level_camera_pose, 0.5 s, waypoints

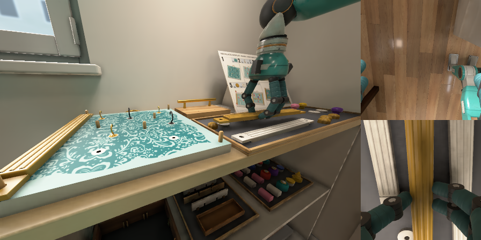R 223 79 336, 0 100 1, 35 1 -94, 22, tips 0 -19 145, 12 21 146, -12 20 146. L -457 -31 -28, -6 100 -4, 91 8 41, 126, tips 0 75 145, 12 -74 147, -12 -74 147. Base. Head -23 17. Camera 923, 0 29 96, 100 0 0
R556520334500600501535501406022t500500500i500500500m500500500 L386492243494600496591508541126t500500500i500500500m500500500 B500500500 E500500

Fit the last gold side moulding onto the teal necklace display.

R544512336500600501501501400008t500519492i500483494m500484495 E501500
